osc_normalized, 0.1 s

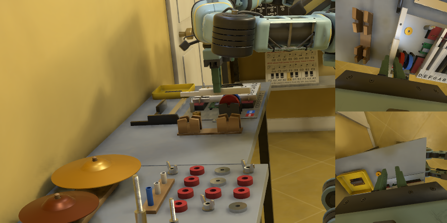R 470 -256 105, 1 0 -100, -100 -1 -1, 23. L 437 172 98, 0 1 -100, 1 -100 -1, 13. Base. Camera 146 1732 468, 27 -93 -26, -96 -25 -11

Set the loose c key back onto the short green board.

[0.000, 0.000, 0.000, 0.000, 0.000, 0.000, 0.58, 0.002, -0.169, 0.012, 0.000, 0.000, 0.000, 1.00, 0.000, 0.000, 0.000]
